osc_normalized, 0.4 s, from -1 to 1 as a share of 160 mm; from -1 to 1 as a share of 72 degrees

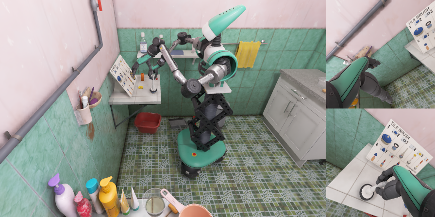R 486 -170 972, 2 5 -100, 100 -6 1, 7, tips 15 36 124, 24 56 125, 6 60 125, -10 42 56, -22 41 51. L 537 203 1195, 0 0 -100, -100 0 0, 96, tips 15 12 123, 21 -106 124, 4 -106 125, -13 -107 122, -28 -104 102. Base. Camera 435 1240 1660, -2 -81 -59, -100 2 1

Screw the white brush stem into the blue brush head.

[0.007, -0.002, -0.010, 0.004, 0.005, -0.680, 1.00, 0.000, 0.000, 0.000, 0.000, 0.000, 0.000, 0.000, 0.000, 0.000, 0.000, 0.000, 0.000, 0.000, 0.000, 0.000, 0.000, 0.000, 0.000, 0.000, 0.000, 0.000, -1.00, 0.000, 0.000, 0.000, 0.000, 0.000, 0.000, 0.000, 0.000, 0.000, 0.000, 0.000, 0.000, 0.000, 0.000, 0.000, 0.000, 0.000, 0.000]
